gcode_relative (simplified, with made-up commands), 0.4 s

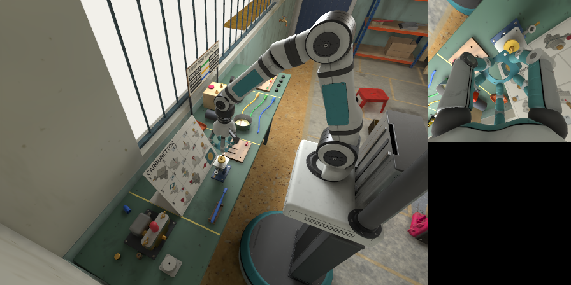R 486 -47 177, 0 -1 -100, 100 -3 0, 54, tips 0 -29 147, 38 -12 146, 22 31 146, -21 30 146, -37 -12 146. Base. Camera 236 612 935, 28 -62 -73, -91 -40 -1

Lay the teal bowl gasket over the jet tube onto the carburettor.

G91 G1 X0.6 Y36.4 Z-20.1 A0.0 B0.0 C0.0 S38.9
